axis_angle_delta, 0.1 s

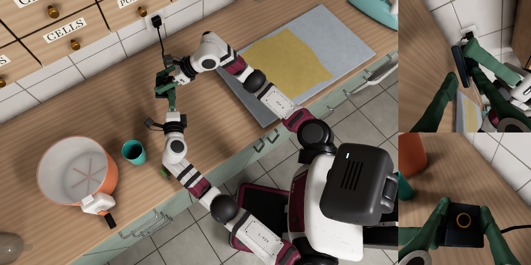R 627 -311 155, 76 21 -61, 15 -98 -14, 50. L 581 -273 134, 30 -95 -13, -2 -14 99, 25. Camera 391 148 960, 8 -35 -93, -98 -20 -1

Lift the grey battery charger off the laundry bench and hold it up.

right position: -0.2 0.4 0.2; rotation: 0.84 0.51 -0.18 0.3; gripper: 3.9
left position: -0.1 0.2 0.1; rotation: -0.99 -0.15 -0.04 0.4; gripper: 0.0
